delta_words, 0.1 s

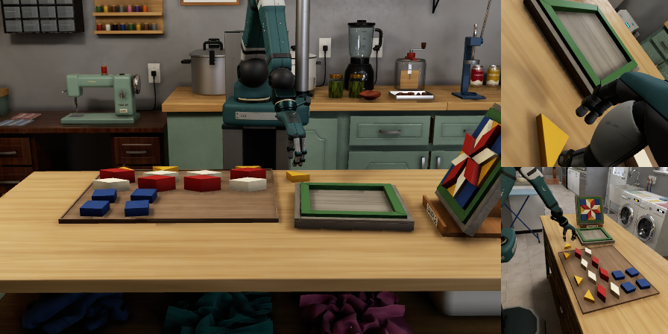R 126 434 1624, -4 100 8, 25 9 -96, 47, tips 15 16 125, 24 78 125, 7 78 125. Base. Camera 506, 0 27 96, 100 1 0

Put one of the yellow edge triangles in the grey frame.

R left 8 down 2 tipnear 5 cw 20 tipright 14t500500500i500500500m500499501 B500500500
